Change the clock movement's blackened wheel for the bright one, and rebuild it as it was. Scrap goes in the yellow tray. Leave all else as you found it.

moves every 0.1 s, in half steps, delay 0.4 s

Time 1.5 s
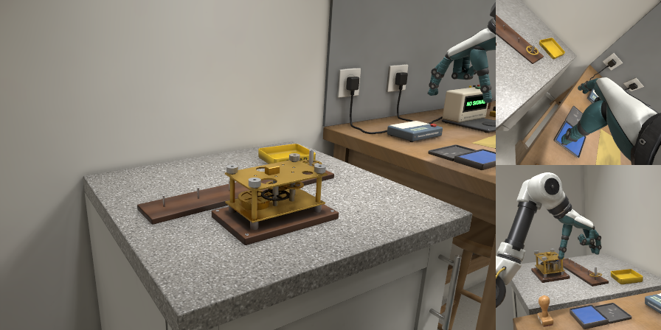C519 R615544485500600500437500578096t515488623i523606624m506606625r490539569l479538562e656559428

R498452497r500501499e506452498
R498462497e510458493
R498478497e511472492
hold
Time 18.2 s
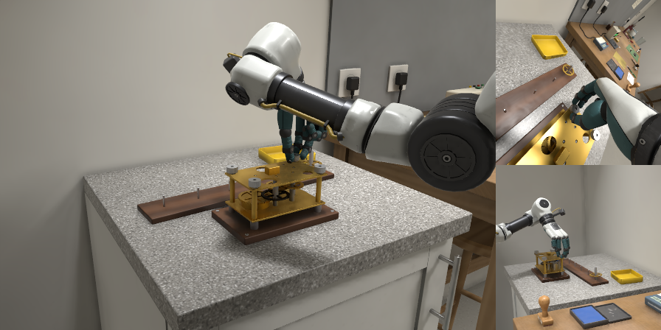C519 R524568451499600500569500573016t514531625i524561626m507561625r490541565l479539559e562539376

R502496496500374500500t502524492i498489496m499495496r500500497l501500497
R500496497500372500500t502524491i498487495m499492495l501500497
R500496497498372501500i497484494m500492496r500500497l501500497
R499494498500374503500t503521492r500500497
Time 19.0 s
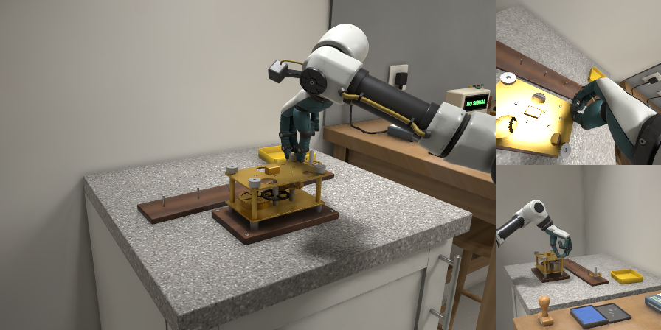C519 R525568452501600500444501583009t513535624i525562626m506555623r490540561l479539555e598545384

R501496494498398501500
R501496494497398500500
R502496493497400500500t507519493r500501499l500501499
R502496493497404500500
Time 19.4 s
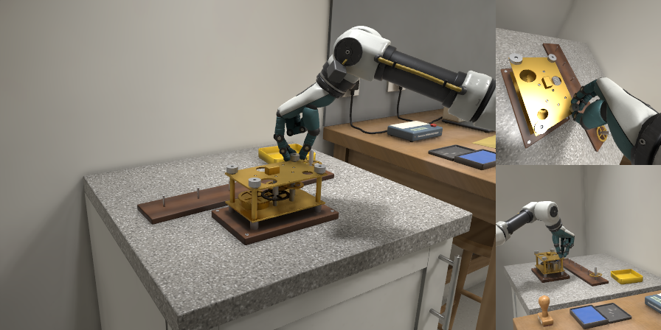C519 R525568452501600501403501523008t512536623i525561626m506556624r490541558l479540553e607534395

R502496493499406498500
R504496492499414498500r499501499l500501499
R504496492499426498500
R506494491498446497500
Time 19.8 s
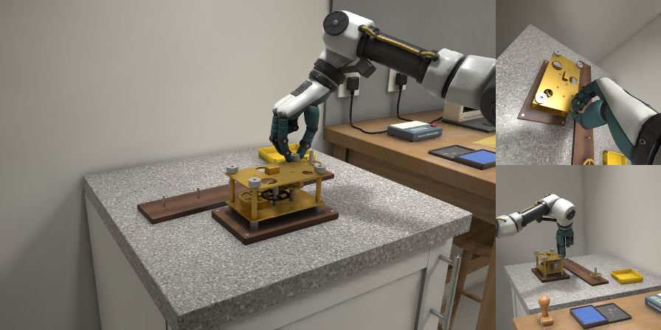C519 R524568452500600501409501459008t513535624i524562626m505555624r490542557l478541552e592527401

R507494490498470497500
Ri497481493m500496498
hold
hold
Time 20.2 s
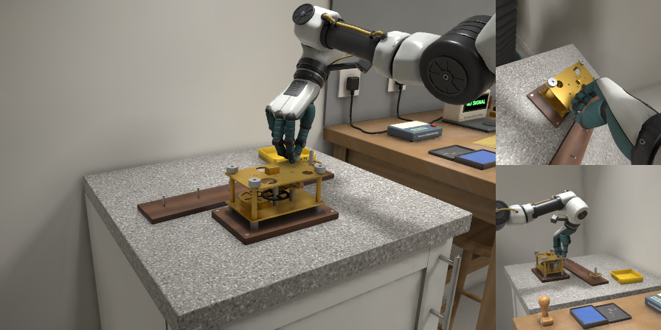C519 R523568452499600501438500421009t514535624i524562626m505555624r490543556l478542551e572516403

R510496493500522497500t503510497i498491497m500498499
R508496494500546497500t501500500i499500500m500499500
R510496493499570498500t501498500i499502500m500502500
R508496494497584500500t501496500i500504500m500504500
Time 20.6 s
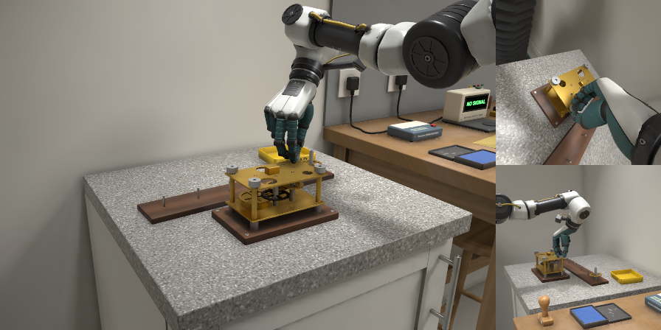C519 R523568452499600501442500418008t513535624i524561626m505555624r489543556l478542551e570514403

R508498494497592500500t502495500i500505499m500507500r500499502l500499501
R505498494497598500500i500503499m501507500r501497503l501497503
R502496493498602501500i500501499m501506500r500498506l500499504
R500496493498604501500i500499500r500499504l501499503
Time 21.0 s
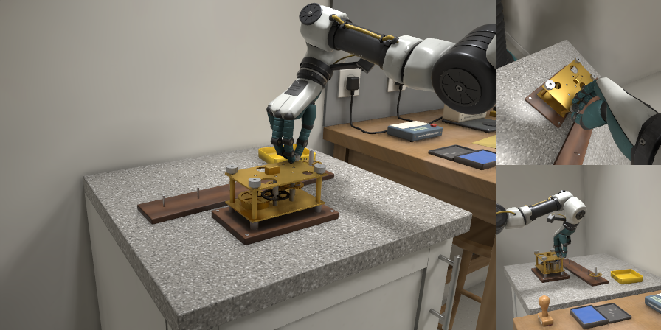C519 R524568452500600501416501446015t513532624i524564626m505559625r489543556l478542551e586525401

R498496494500602500500i500498500r500500503l501499506
R498498497500604500500m500499501r500500502
R498498497501610502500r500500502
R499498498501618502500r500500502
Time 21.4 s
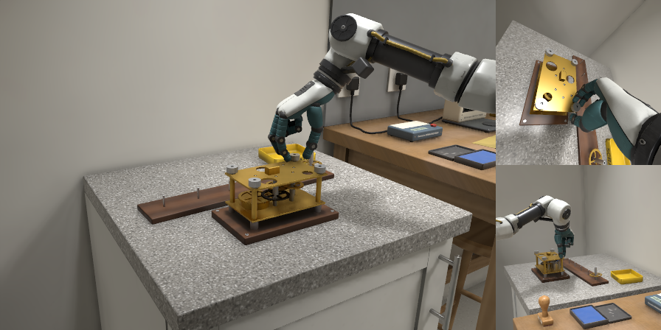C519 R525568452501600500400501507024t515529624i524567625m506567625r490540561l478540554e605532397

R499496498500622500500m500499500r500500502
R499496498499626498500r500500502
R499498496499628498500
R499500496500628497500
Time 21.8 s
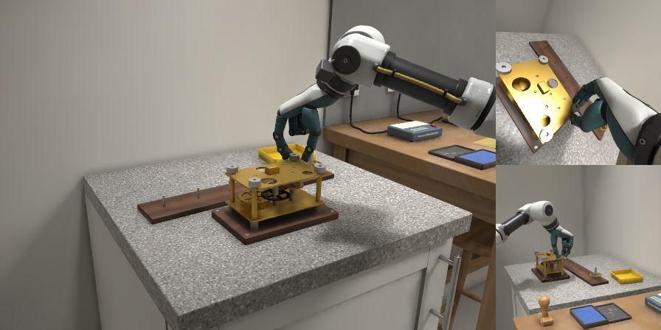C519 R525568451500600500429500570023t515528624i524565625m506566626r490540564l479539559e603542387

R498498497500628497500
R498498497499624496500t500504501i500495500m500495500
R499496496499606498500
R499496496499574498500t500504500i500494500m500494500
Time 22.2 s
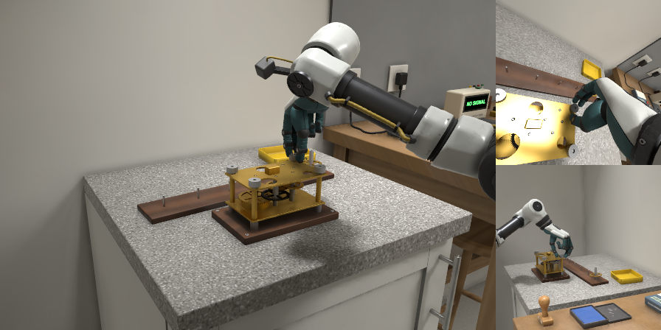C519 R525568451499600499504501600022t515528624i524565625m506565626r490540566l479539559e581548376

R501496494499522498500t501500500i500494500m500494500
R502496496499470498500i500499500m500494500
R503498498500422500500t501504499i499497499m500499499
R502496496500392500500t501510497i499496498m500499498r500500499l500501499
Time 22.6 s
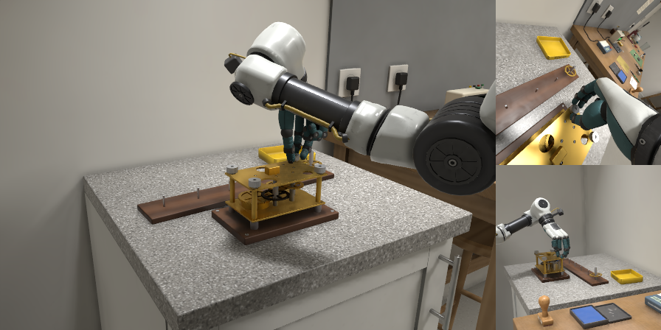C519 R524568451499600500566501575016t514530625i524561626m506560626r490540566l479539559e563540376

R502496496500376500500t500514496i499493498m500498498r500500497l500500497
R500496497500370500500l501500497
R500496497500372500500i498491497m500496498r500500497l501501497
R500494497501372502500r500500497l501501497
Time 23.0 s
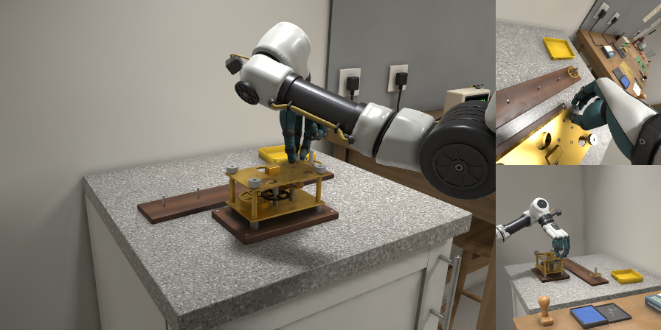C519 R525568451500600499534501594013t515531625i524560626m506557625r490540566l479539559e572545375

R500496497500374503500
R502494496498378501500r500500497l500500498
R502494496498384501500
R502494496498392501500r500501497l500500498
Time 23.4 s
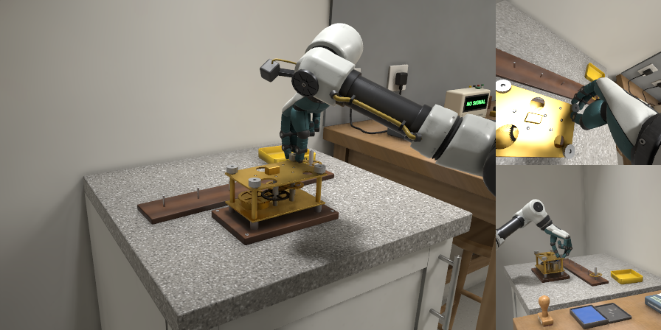C519 R525568452501600500453501588011t515533624i525561626m506558625r490540562l479540555e595546382

R502496496498396501500
R502496496498398501500
R502496496497398500500t501509498i498490497r500501499l500501499
R502496496497402500500
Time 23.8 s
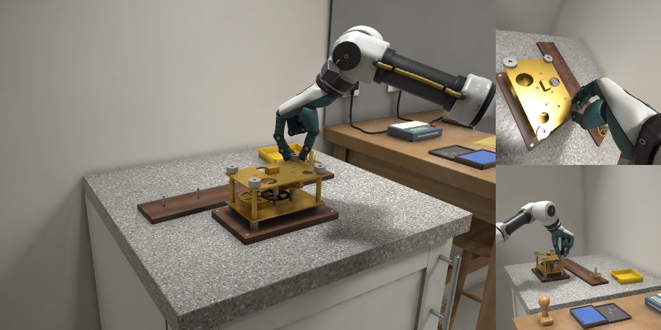C519 R524568452501600500405501531011t514534624i525561626m506559625r490540559l479540553e607535394

R504496495499404498500
R505496496500410500500r499501499l500501499
R505494496499420498500
R504494495499438498500t502507498i498493498m500496499
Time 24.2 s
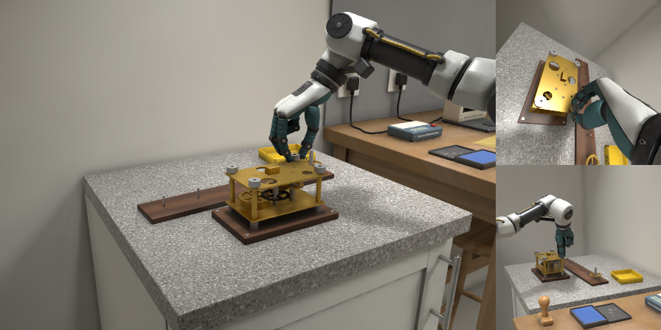C519 R524568452500600501409501459011t513534624i525561626m506559625r490541557l478541552e594528400

R505494494499482498500t500502499i499497499m500499499r501500500
R506496495499526498500t500499500i500501500m500501500r501499501l500499501
R508496497502564499500t500497500i500503500m500504500
R506496495500582500500t500495500i500505500m500505500
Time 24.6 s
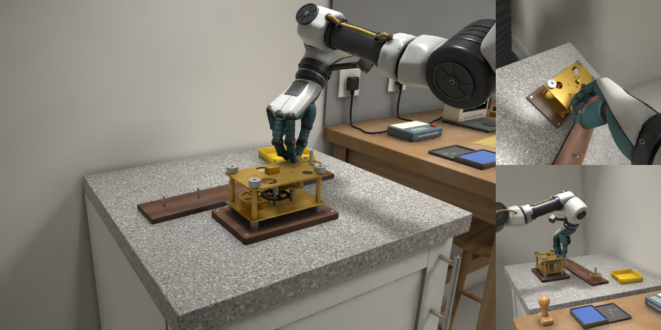C519 R524568452500600501436500424011t513534624i525561626m506559625r490542556l478542551e573517402

R505496494500592500500t500496500
R501496494498596501500
R498496494498600501500
R498494494500602503500m500498499
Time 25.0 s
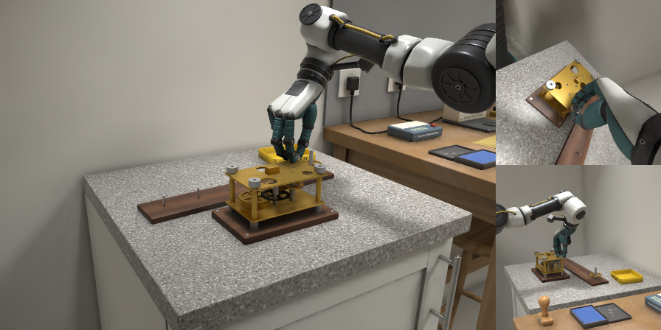C519 R525568452501600501416501446019t513530624i525565626m506564625r491541557l478541552e586525401

R498494494501602502500
R498494494501604502500
R496496495501610502500
R498498497500616500500t501500500r500500502l501500502
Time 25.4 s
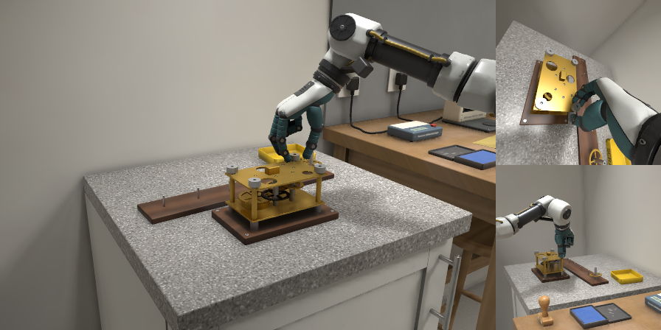C519 R525568452501600499400501507023t513528624i525567626m506565625r491541557l478541552e605532397

R498498497500622500500
R498498497500626500500i499499499m500501500r499501504
R496498495502630499500t501500500r499500504l501498503
R498498497500628497500l501498503
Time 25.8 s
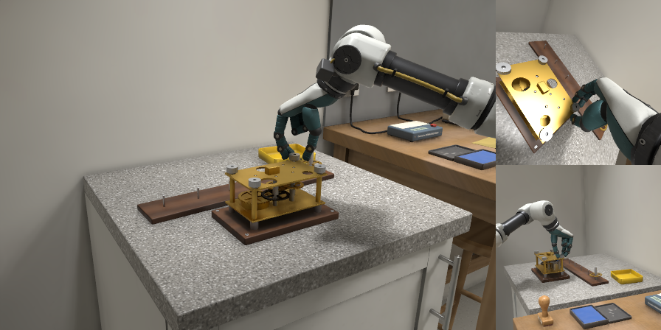C519 R525568451500600499429501570023t513528624i525567626m506564625r491541557l478541552e603542388

R496498495499630498500t501500500m500500501r500500502l500498503
R498496497499624498500t501505500i500496500m500496501r500499504l500500504
R498496494500604497500
R499496496500580497500i500496500m500495500
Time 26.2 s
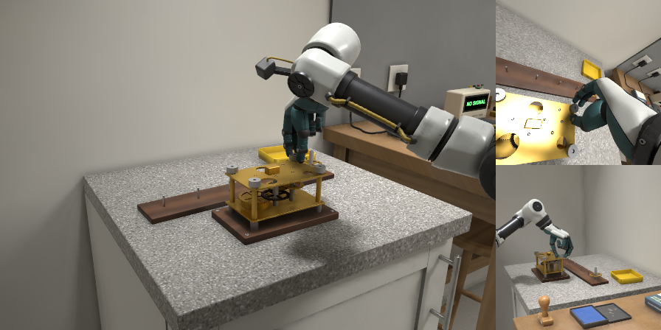C519 R525568451499600500504500600022t514528624i524566625m506565625r490541562l479539556e581548376

R499496496499546498500t500499500i500495500m500494500
Ri500495500m500494500
Ri499500500m500494500
R502496496t501507498i499499499m500499498
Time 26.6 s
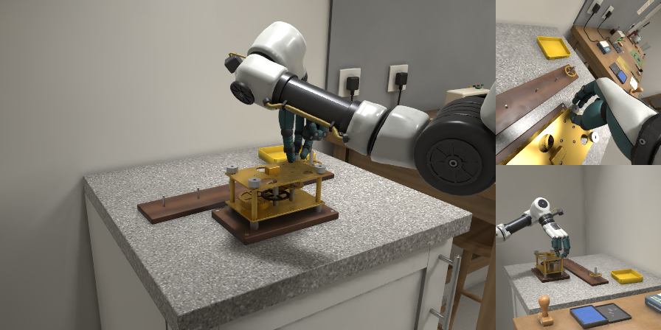C519 R524568451499600500567500574016t514531625i524562625m506561626r490540566l479539560e563540376

Rt502512497i499497498m500498497r500501498l500500498
Ri500496499r500500497l501500497
R500496497500488500500t501509498m500498499r500500497
R502496499500466500500r500500497l501501497
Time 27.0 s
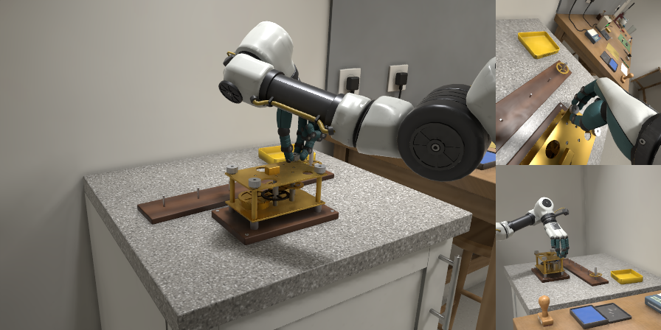C519 R525568451500600500573501568015t514529625i523561625m506557626r490540566l479539560e561538377

R502496499500434500500i499495498m500497499r500500497
R502496499500402500500r500500497l500500498
R502496499501382502500r500500497l500500498
R502496499501374502500
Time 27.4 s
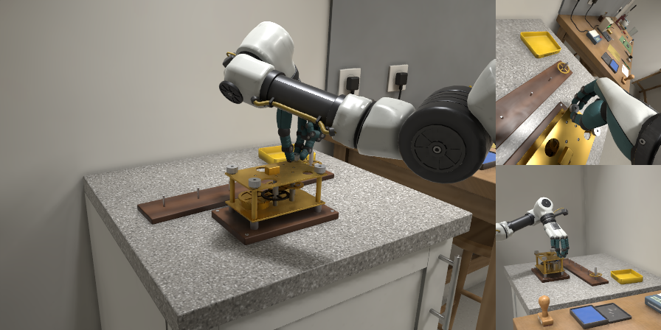C519 R524568451500600499567501574013t515532624i524561626m506558625r490540563l479539556e562539376

R500496497500372500500t501509498i499494499r500501497l500501498
R500496497500374500500t501510497i499494498m500497499l500501498
R500496497500376500500t500511497i499492498m500496499
R501496494498376501500r500501499l500501499
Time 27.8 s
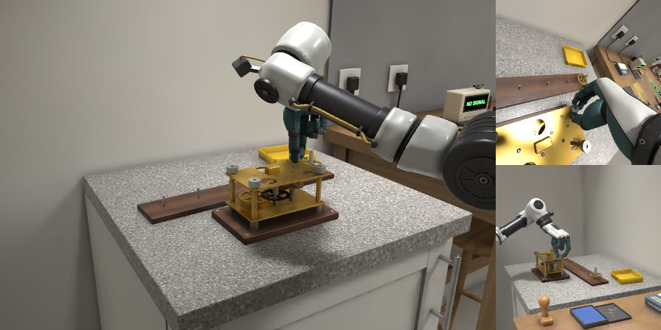C519 R525568451500600499503501600013t515532624i524561625m506557625r490540559l479540554e581547376

R501496494498382501500t500510497l500501499
R501496494498390501500
R501498494498396501500t501508498i498491497m499494497r499501499
R502498496497398500500
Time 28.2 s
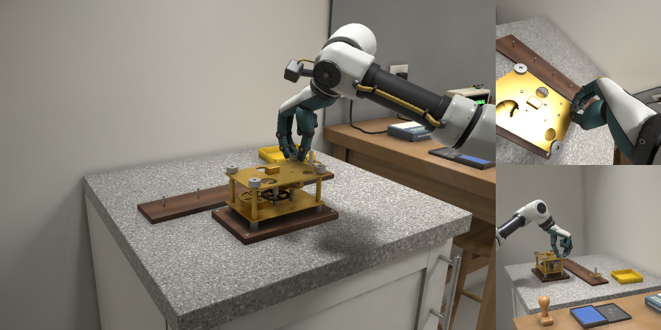C519 R525568452501600500428501569012t515534624i524562626m507558626r490541557l478541552e602542387

R502498496497398500500
R505496496497400500500
R505496496497404500500
R505498496497408500500t502510497r500501500
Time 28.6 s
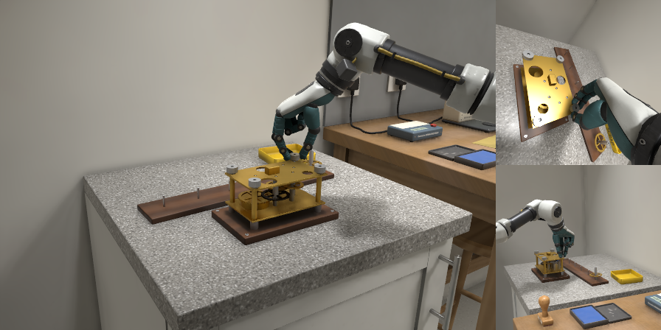C519 R524568452501600501400501506012t514533624i524561626m506558625r490542556l478542551e604532397

R504498495499416498500
R505496494499424498500
Rt501504499i499496499m500498499
R506496495499504498500t500499500i500499500m500499500r500499500
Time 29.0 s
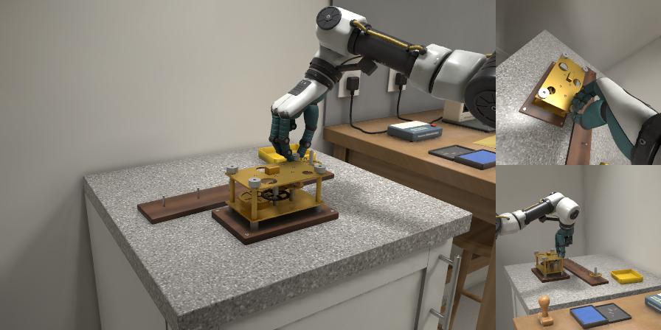C519 R524568452500600501416500446012t514533624i524561626m506558625r490542556l478542551e586525401

R506496495500548497500t500498500i500502500m500502500
R509496496500574497500t500496500i500504500m500504500
R508498494499586498500i500504500m500503500
R504498495498596501500t500498500m500501499
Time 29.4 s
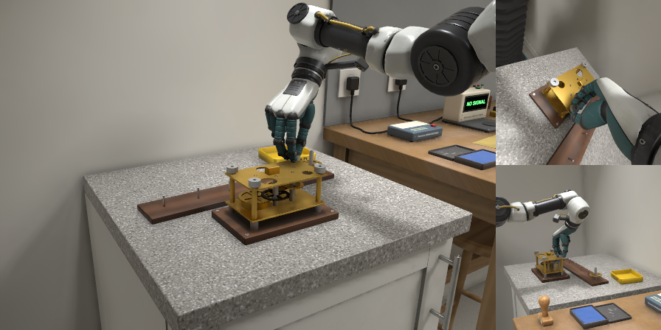C519 R524568452500600501435500424013t514533624i524562626m506558625r490543556l478542551e574517402

R500498493498600501500
R498496494500602503500
R498494494500602503500m500498499
R498494494501602502500i500499499
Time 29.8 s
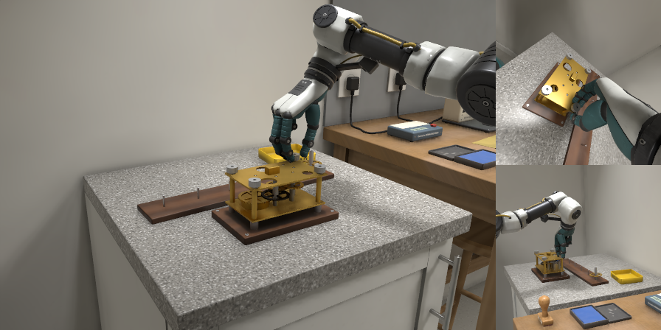C519 R525568452501600501406502466022t514529624i524567626m506565626r490542556l478542551e594528400

R498496494500606500500i500499500
R498498494500614500500
R499498496500622500500
R498498497500624500500m500502501r500500501l500500501
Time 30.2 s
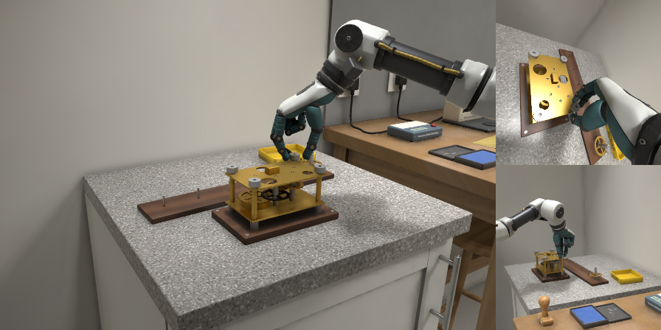C519 R525568452501600500405501531021t514529624i524567626m506563625r490542556l478542551e607535395

R498498497502626499500r500500502
R498498497500628497500r500500503l500498504
R496498495500628497500m500501500r500499503l501498505
R498496497499628498500t501499500i499499499r500498507l501498505
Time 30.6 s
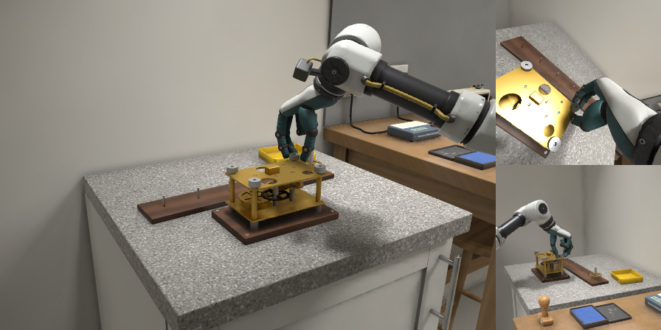C519 R525568451500600499453501588021t514529624i524566626m506563625r490542557l478542551e596546383

R498496494499616498500t501504500i499493499m500494499r500499507l501499505
R499496496500594497500m500495500
Rm500495500r500500502
R500496497499496498500t500499500i500501500m500495500
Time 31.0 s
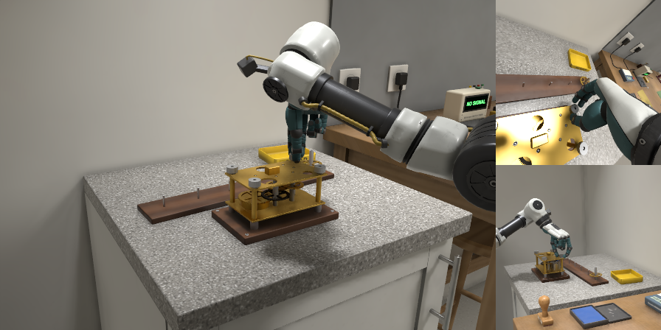C519 R525568451499600499534501594022t514529624i524566626m506565625r490541561l478539556e572545375

R503496498500442500500m500495500
R503496498500402500500t501502500i500499500m500500499
R502496496500384500500t501507498i500496499m500499498r500500499l500500499
R500496497500374500500t501511497i499495498m500498498r500500497l501500497
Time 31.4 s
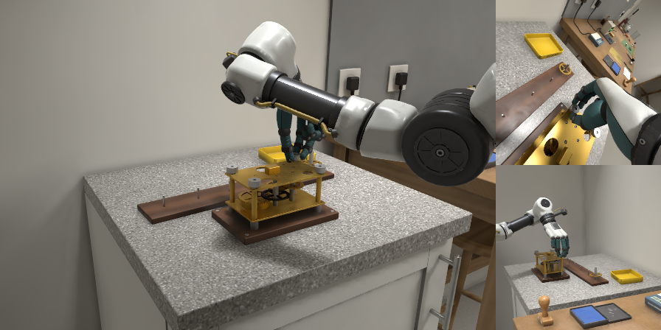C519 R524568451500600500567500574015t514530624i524561625m506559626r490540566l479539560e562539376

R500496497500372500500i499494498m500496498
R500496497500372500500t501509498i499493498r500500497l501501497
R499496496498374501500r500500497l501500497
R499496496498376501500i499492498l500500498
